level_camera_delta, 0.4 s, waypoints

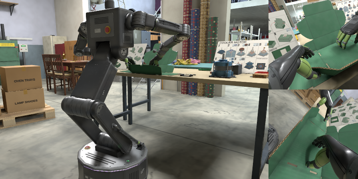R 169 169 1777, 4 100 -2, -69 4 72, 70, tips 15 5 125, 22 88 126, 4 90 125, -12 90 122, -28 91 108. L -21 143 1906, 44 88 -18, -71 21 -68, 67, tips 15 -5 125, 21 -87 125, 4 -87 125, -12 -87 122, -28 -90 109. Base. Camera 968, 0 18 98, 100 1 0

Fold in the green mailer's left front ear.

R501517493494499497503t500500500i498500500m502505502r500500500l501500500 L545502502496503506496t499496500i500500500m500500500r500500500l500500500 B500500500
